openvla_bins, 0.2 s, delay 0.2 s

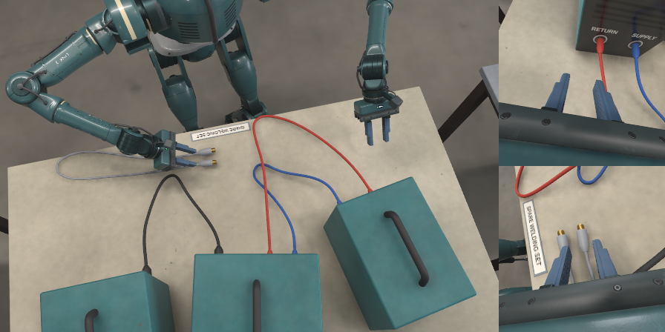R -178 -26 1357, 74 20 65, 6 93 -36, 33. L 367 -77 1258, 18 87 45, -97 24 -7, 36. Base. Camera 1323, -2 -36 -93

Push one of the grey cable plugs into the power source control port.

136 131 140 128 126 128 77 128 128 128 128 128 128 84 128 128 128
